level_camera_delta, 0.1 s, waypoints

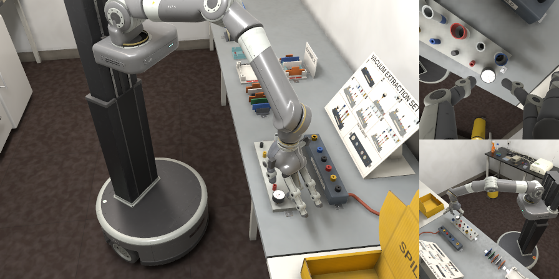R 202 909 791, 0 100 0, 58 0 -81, 55, tips 0 -40 176, 30 125 157, 0 38 178, -30 125 157. Base. Camera 1006, -2 67 75, 100 3 0

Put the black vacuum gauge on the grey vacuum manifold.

R497508499499500500501t500500500i500499500m500500500r500499500 B500500500
